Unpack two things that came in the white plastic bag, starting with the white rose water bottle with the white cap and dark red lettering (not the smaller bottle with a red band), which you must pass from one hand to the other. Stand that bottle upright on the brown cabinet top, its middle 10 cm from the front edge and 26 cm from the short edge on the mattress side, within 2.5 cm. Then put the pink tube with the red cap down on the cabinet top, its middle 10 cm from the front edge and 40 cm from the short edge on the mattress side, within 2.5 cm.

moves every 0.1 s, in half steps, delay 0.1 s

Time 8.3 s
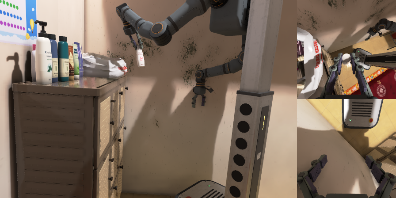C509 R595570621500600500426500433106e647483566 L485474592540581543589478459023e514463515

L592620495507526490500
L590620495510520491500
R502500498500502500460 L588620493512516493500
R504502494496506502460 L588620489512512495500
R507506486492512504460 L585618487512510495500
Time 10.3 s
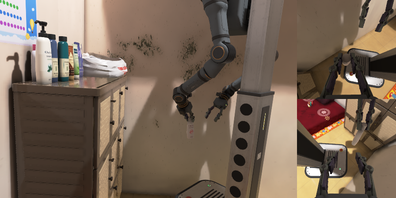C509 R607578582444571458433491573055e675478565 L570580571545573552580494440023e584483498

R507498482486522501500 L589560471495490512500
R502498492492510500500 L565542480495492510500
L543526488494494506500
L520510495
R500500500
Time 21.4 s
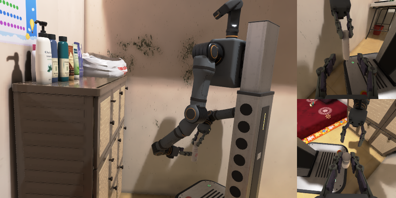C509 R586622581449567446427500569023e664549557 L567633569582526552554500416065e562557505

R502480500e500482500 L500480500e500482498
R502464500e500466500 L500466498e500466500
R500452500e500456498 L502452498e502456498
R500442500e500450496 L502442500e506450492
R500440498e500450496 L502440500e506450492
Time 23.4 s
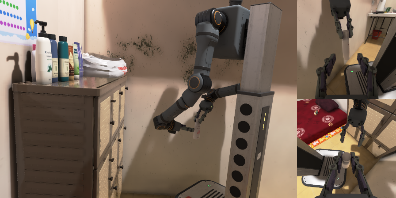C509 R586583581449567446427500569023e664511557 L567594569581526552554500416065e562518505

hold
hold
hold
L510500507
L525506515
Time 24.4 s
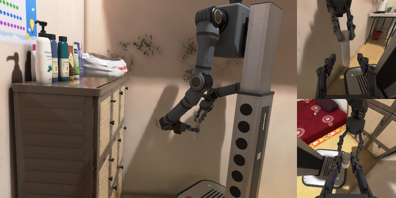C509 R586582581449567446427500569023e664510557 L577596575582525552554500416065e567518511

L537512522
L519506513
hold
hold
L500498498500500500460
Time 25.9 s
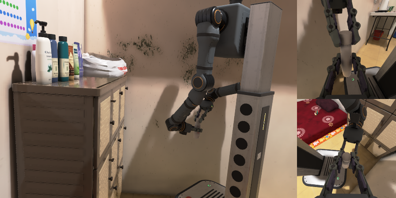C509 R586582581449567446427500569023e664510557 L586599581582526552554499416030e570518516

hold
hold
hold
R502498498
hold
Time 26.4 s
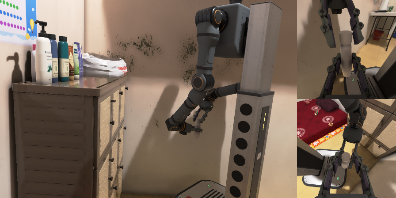C509 R586582581449567446427500569046e664510558 L586599581582526552554499416030e570518516

hold
hold
L494500494
L483500487
L464500470
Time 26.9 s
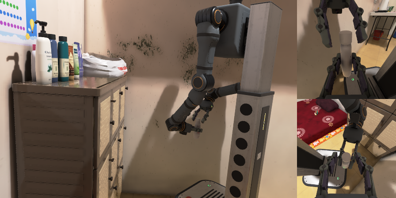C509 R586582581449567446427500569055e664510557 L586599581582526552554499416030e569518516

L445500445
L433500416500500502500
L436498385500500504500
L445494367500504506500
L452490356500506506500
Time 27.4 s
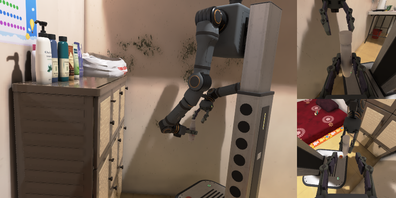C509 R586582581449567446427500569055e664510557 L574599566581527552554500416030e564517507

L454482356500510508500
L454474358501514510500
L452464360501520512500
L452456364501524512500
L451448367501530512500
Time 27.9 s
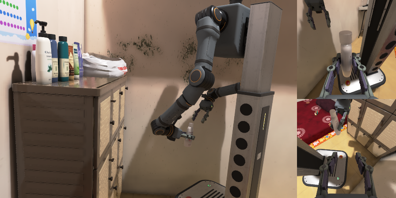C509 R586582581449567446427500569055e664510558 L564596536582533546548504412030e559512485

L451440371501534512500
L447432375501542512500
L445424381501548512500
L442416387499556512500
L440408393499564512500
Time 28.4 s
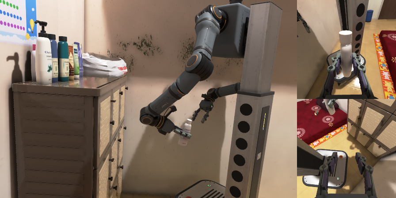C509 R586582581449567446427500569055e664510558 L550581503588543520518508402030e550498466

L435400403499574510500
L429394414498582508500
L426394428496588506500
L423396442496592504500
L420400460496594504500
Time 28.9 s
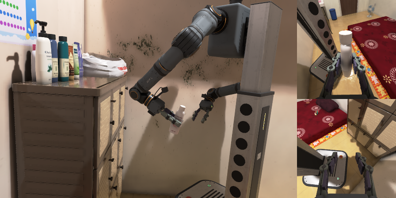C509 R586582581449567446427500569055e665510558 L536561483582551474466507406030e532475457

L417404477496594502500
L417412491496592502500
L418422507496588502500
L417428519498586502500e429410558
L416432533498584502500e439418559
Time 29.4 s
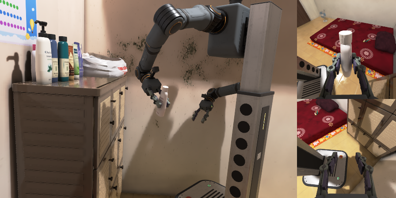C509 R586582581449567446427500569055e665510558 L517540476540552425411503454030e516456462

L416436545498584502500e466454534
L419442557500576504500e478464529
L423448560500572506500e485472521
L422446566500570506500e483468525
L414444583501574510500e491480513
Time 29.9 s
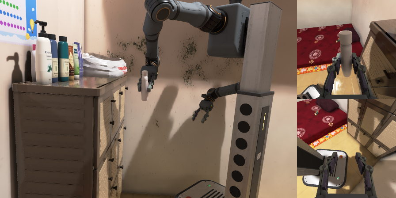C509 R586582581449567446427500569055e664510558 L495524486479552417403501524030e506443472

L405434593499574514500e496486506
L401432598499570518500e504498494
L397426592497560522500e515526477
L392422582495552524500e520540469
L387420562491540527500e515530479
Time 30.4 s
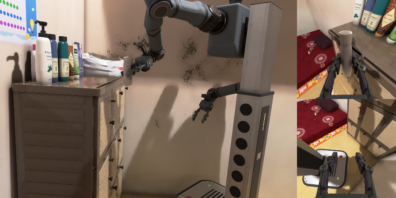C509 R586582581449567446427500569055e664510558 L473510507434546441431493572030e506441472

L380420535488526529500e507518490
L380436501483512523500e491476515
L390468468481496511500e469410554
L405500449480486503500e455374597
L429532454486484497500e455392627
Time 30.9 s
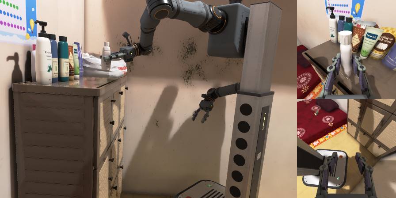C509 R586582581449567446427500569055e664510558 L446495512418528450446492584030e506438472

L450552471492486492500e461434628
L471556486e472468610
L484548495
L494536498
L500526498
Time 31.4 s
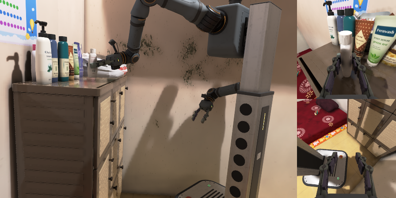C509 R586582581449567446427500569055e665510557 L434505506423525441439501579030e498423499

hold
hold
hold
hold
hold
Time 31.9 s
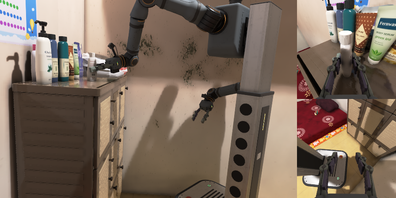C509 R586582581449567446427500569055e665510557 L434509506424526441439500579030e497424504

R502498500
hold
hold
L504500500500500500535
hold
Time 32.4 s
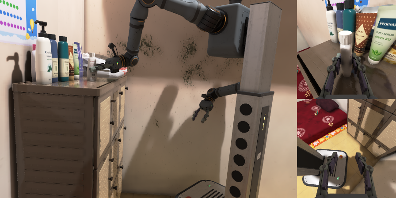C509 R586582581449567446427500569055e665510557 L434509506424526441439500579030e497424503

hold
hold
L502496500
hold
hold
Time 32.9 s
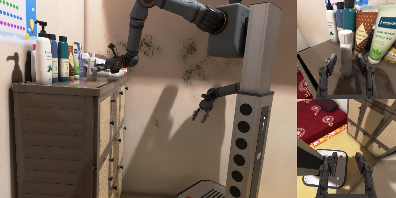C509 R586582581449567446427500569055e665510557 L434509506424526441439500579065e496424504

hold
hold
hold
L504494498
hold
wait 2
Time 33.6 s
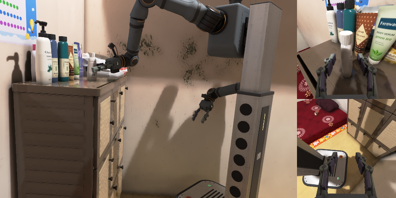C509 R586582581449567446427500569055e665510557 L434509506424526441439500579065e497424503

L504496502
L512492507
L525488517
L544478532
L561470545502500500483
L569462550514500495500
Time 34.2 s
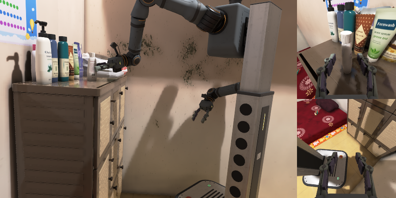C509 R586582581449567446427500569055e665510557 L437507508423526441439500579065e497422505

L565456548528500490500
L544448544545500487500
L524440543557500489500
L505436548564500492500
L487434555564500498500e536646360
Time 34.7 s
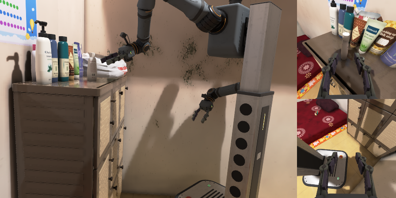C509 R586582581449567446427500569055e665510557 L449498519426542448439488578048e503417488

L477434561562496505500e525648410
Re500504498 L469438564560494507500e516668461
L465444562556492507500e508670502
L461450562554490503500
L460458568554488501500
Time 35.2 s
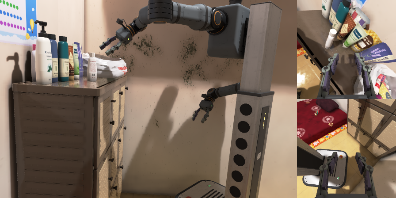C509 R586582581449567446427501569055e665510557 L444483533427564476436450559048e508451469

L458466578554486499500
L459472590554484495500
L461478600551482489500
L466486610547480487500
L470492614541478484500
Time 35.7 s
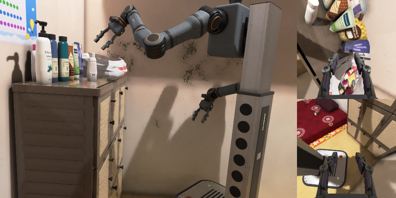C509 R586582581449567446427500569055e665510557 L434475551433574497428435525048e506481496

L476500615535476484500
L482506615529474482500
L486516609523470483500
L490522601517466485500
L492522577509470489500
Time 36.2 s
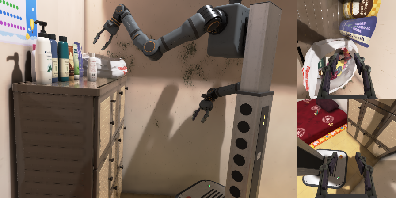C509 R586582581449567446427500569055e665509557 L428475574443582506418443495048e506481532

L497518550506478494500
L501508524
hold
hold
hold
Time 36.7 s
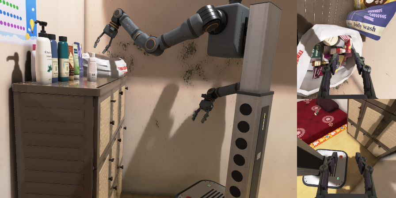C509 R586582581449567446427500569055e665509557 L426480588449586502416450477048e508476544

L502500502
hold
L498508502500498500500
L494518502
L488538505
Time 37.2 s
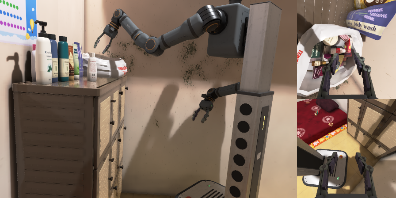C509 R586582581449567446427500569055e665509557 L426480588448586502417450476048e508476545

R502498500 L480554505500498500500
L474566505
L468568506
L462566502
L458558498500500502500
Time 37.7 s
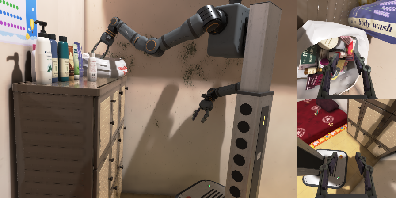C509 R586582581449567446427500569055e665509557 L421492589449586501417451475048e509477544

L454548495
L454540495
L460536496
L468534498
L478530497
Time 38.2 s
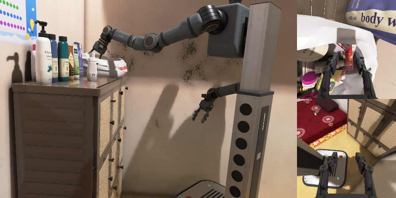C509 R586582581449567446427500569055e665509557 L409506589449586500417451475048e506471546

L484522499
L492512498
hold
hold
L504496500500500500460
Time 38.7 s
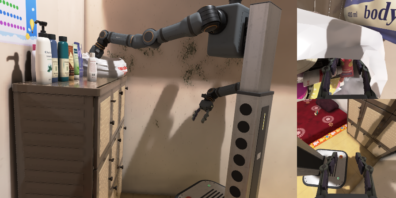C509 R586582581449567446427500569055e665509557 L405511589449586501417450475048e505465547

L504496500500500500460
L504496500500500500460
L504496498500500500460
hold
hold
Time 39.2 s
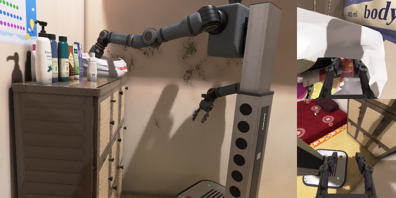C509 R586582581449567446427500569055e665509557 L405511589449586501417450475035e505465547

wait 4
L506496500
hold
hold
hold
L504484500
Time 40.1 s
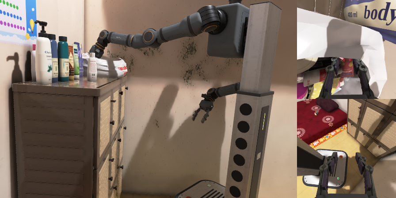C509 R586582581449567446427500569055e665509557 L405511589449586501417450475035e505465547

L504468500
L506448504
L512436507
L531428516
L547424523
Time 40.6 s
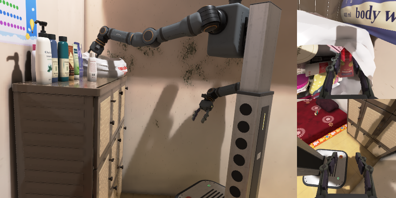C509 R586582581449567446427500569055e665509557 L406506589449586501417450475035e505464547

L553414525
L547404519
L543398490508496494500
L543406452517490485500
L543434405525486481500
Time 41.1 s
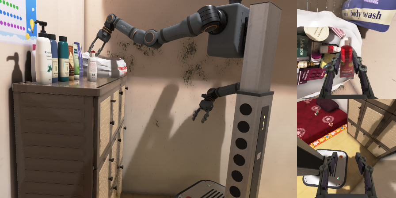C509 R586582581449567446427500569055e665509557 L416484594449586501417451474035e506466549

L541464374527486478500
L538492356523486481500
L536506352519486481500
L538520356511484481500
L544532361505484480500
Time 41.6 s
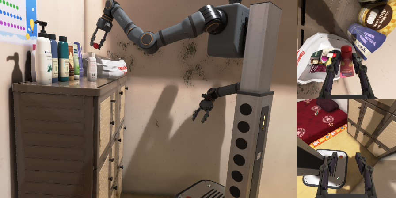C509 R586582581449567446427500569055e665509557 L424476567460591514415469457034e500474522

L553554375495484476500
L558576389488484473500
L557598413482486471500
L552612435480490471500
L540610462483496477500
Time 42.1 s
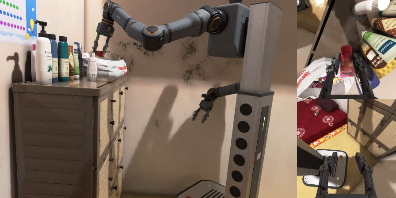C509 R586582581449567446427500569055e665510558 L436490540475597506417481448034e504471487

L527600478487498485500
L516582491
L510566495
L506546500
L504532500
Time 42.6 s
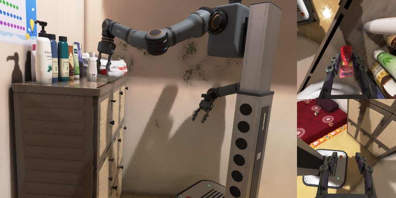C509 R586582581449567446427500569055e665510558 L441512534486599497416486447034e508477484

L502516500
hold
hold
hold
hold
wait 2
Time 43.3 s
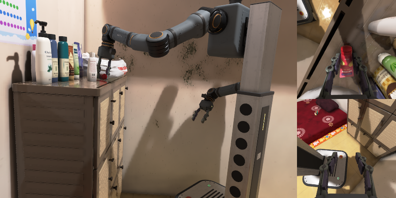C509 R586582581449567446427500569055e665509557 L441518534486599497416486447034e509478484

L502496502
hold
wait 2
L502498500500500500516
hold
hold
